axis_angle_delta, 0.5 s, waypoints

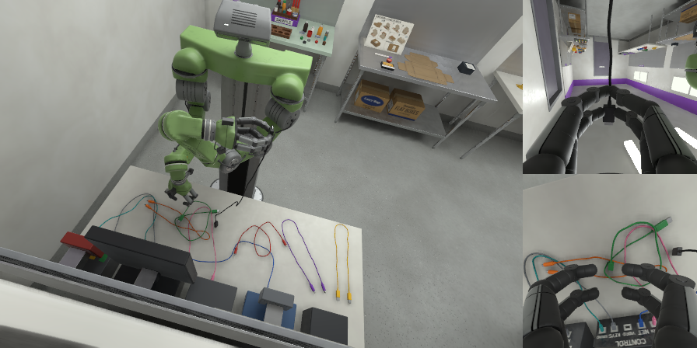R 425 -138 129, 5 -1 -100, 17 98 0, 30, tips 19 -23 131, 18 23 131, -18 24 131, -18 -23 131. L 390 172 618, -30 95 -11, -95 -30 0, 0, tips 19 4 146, 18 -5 146, -18 -15 145, -18 14 146. Base. Camera 891 204 1124, -59 -2 -81, -23 96 14

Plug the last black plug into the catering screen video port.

right position: 0.0 0.2 0.1; rotation: -0.01 0.12 -0.99 0.5; gripper: 3.1; thumb: 0.0 0.0 0.0; index: 0.0 0.1 0.0; middle: 0.0 0.0 0.0; ring: 0.0 0.0 0.0
left position: -6.9 13.3 -13.6; rotation: -0.92 -0.26 -0.29 7.4; thumb: 0.0 -3.8 -3.0; index: 0.0 5.0 -5.1; middle: 0.0 5.1 -4.1; ring: 0.0 -5.1 -4.3
base: 0.0 0.0 0.0
